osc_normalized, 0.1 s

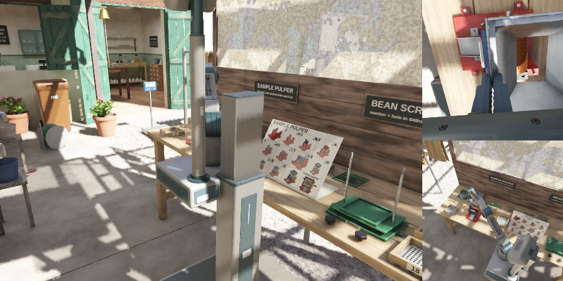R 650 -363 263, 1 0 -100, 1 -100 0, 3. Base. Camera -954 701 652, 78 -54 -31, -57 -82 0

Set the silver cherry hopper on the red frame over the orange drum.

[0.001, 0.039, -0.018, -0.002, 0.000, -0.006, 1.00, 0.000, 0.000, 0.000]
